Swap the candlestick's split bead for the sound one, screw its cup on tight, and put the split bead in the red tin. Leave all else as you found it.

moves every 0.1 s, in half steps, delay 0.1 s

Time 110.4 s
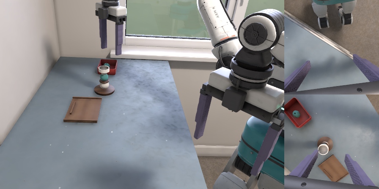C531 R474591481501600499572499430081e548522475 L553594349500600500570500428128e610543304

done
